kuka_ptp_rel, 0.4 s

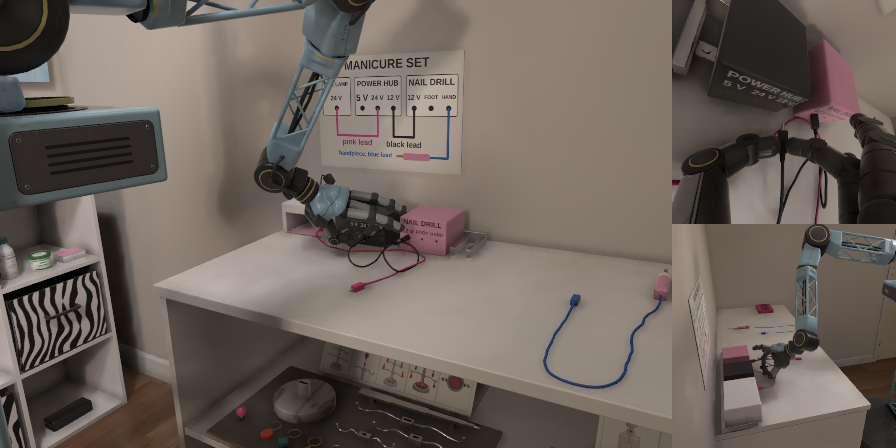R joints 9 76 40 103 49 -71 2, 809 126 45, 66 -38 -65, 12 -80 59, 6, tips 0 -17 157, 30 94 177, 0 12 159, -30 95 176. Torso joints 655. Base. Camera -128 -655 420, 70 66 -27, 68 -73 -4

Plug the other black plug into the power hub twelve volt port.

PTP_REL {A1 -0.51, A2 0.55, A3 -0.14, A4 -1.94, A5 0.34, A6 0.81, A7 -0.94}
GRIP(0.0)
